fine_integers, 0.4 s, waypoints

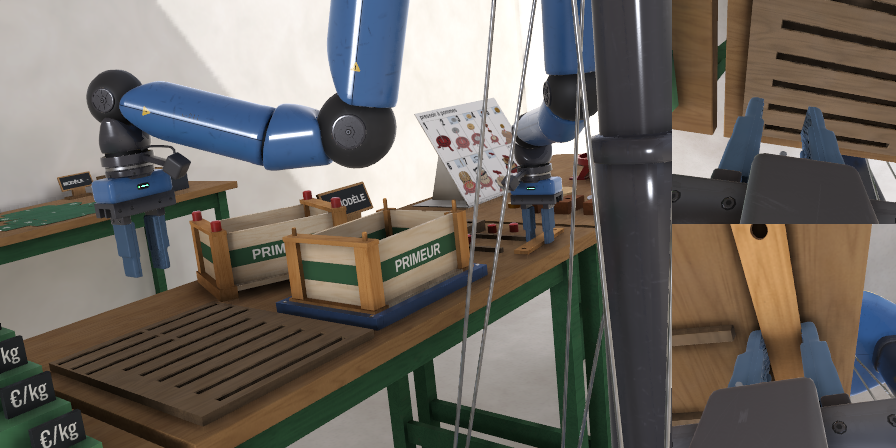R 299 -447 2, 0 0 -100, -99 -11 0, 29. L 407 411 167, 0 0 -100, 2 -100 0, 34. Base. Camera -489 939 383, 69 -70 -19, -72 -68 -13
29928,-44734,160,23362,-20982,-50,2871,40657,41065,16680,31413,244,-24,3370,0,0,0

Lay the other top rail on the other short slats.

31260,-40966,5530,25402,-18439,-2,0,40625,41072,16694,31409,248,-5,3371,48,-22,-3
